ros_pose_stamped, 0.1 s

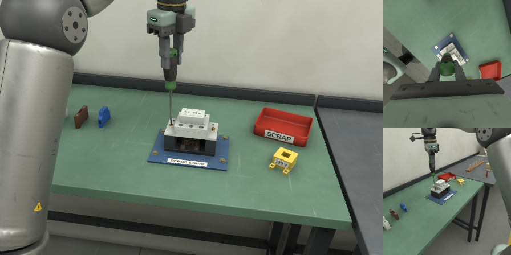R 578 -124 239, -1 0 -100, 85 -52 -1, 31. Camera -161 -262 535, 84 9 -54, 14 -99 4
pose: {position: {x: 0.5784, y: -0.1242, z: 0.2388}, orientation: {x: -0.871, y: -0.490, z: 0.002, w: 0.003}}
gripper: {position: 0.0309}

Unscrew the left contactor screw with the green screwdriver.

pose: {position: {x: 0.5782, y: -0.1242, z: 0.2358}, orientation: {x: -0.715, y: -0.699, z: 0.001, w: -0.002}}
gripper: {position: 0.0221}
